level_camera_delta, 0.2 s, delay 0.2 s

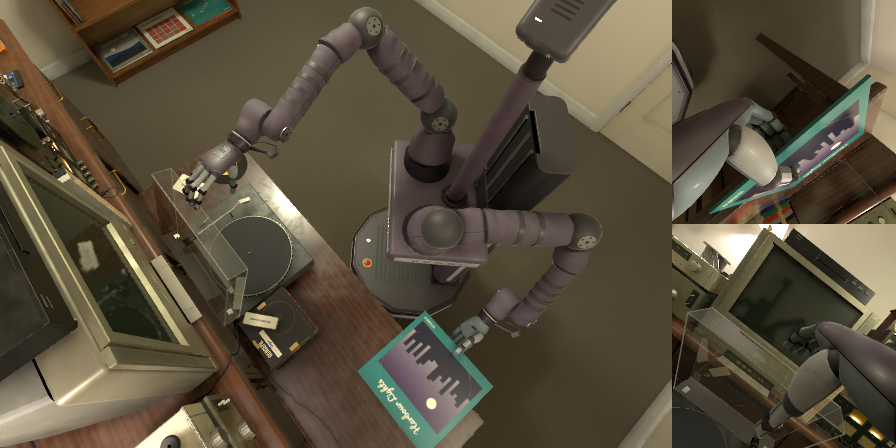R -342 878 451, -39 79 -48, -49 -62 -62, 114, tips 15 -24 137, 21 109 140, 4 109 141, -13 110 136, -28 111 118. L 385 1294 67, -79 -15 -59, 5 -98 18, 30, tips 15 -19 139, 20 -65 140, 4 -65 140, -12 -65 136, -28 -68 121. Camera 1297, -1 92 39, 100 1 0

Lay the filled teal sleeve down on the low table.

R500500500500500500500t500500500i500500500m500500500r500499500l500500500 L541496530504501497501t500500500i500500500m500500500r500500500l500501500
